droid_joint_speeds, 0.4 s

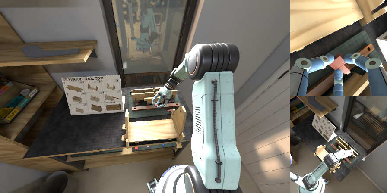R joints 23 35 96 33 68 -60, 453 -73 121, -10 55 -83, 96 28 7, 24, tips 0 -19 146, 17 10 145, -19 10 147. Torso joints 302. Base. Camera 46 181 696, 65 -25 -72, -37 -93 0

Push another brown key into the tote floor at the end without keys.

[0.29, 0.08, -0.07, 0.15, 0.27, 0.37, 0.94, 0.000, 0.000, 0.000, 0.000, 0.000, 0.000, 0.000, 0.000, 0.000, 0.000, 0.000, 0.000, 0.000]
